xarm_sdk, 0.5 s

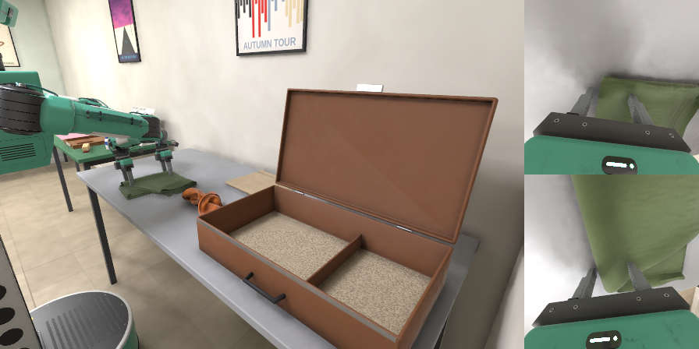R 449 152 820, 1 -20 -98, -3 -98 20, 60. L 654 144 821, 0 -21 -98, -4 -98 21, 65. Base. Camera -16 -1256 1345, 66 66 -35, 70 -71 -1
right.set_servo_cartesian([449.4, 152.2, 820.1, 168.3, -0.7, -1.5])
right.set_gripper_position(463)
left.set_servo_cartesian([654.0, 144.3, 820.7, 168.0, -0.5, -2.1])
left.set_gripper_position(501)
base.move(0.0, 0.0, 0.0)

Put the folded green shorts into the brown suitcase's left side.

right.set_servo_cartesian([448.9, 146.1, 817.9, 166.9, -0.6, -1.5])
right.set_gripper_position(297)
left.set_servo_cartesian([654.2, 137.7, 818.6, 167.0, -0.6, -2.4])
left.set_gripper_position(299)
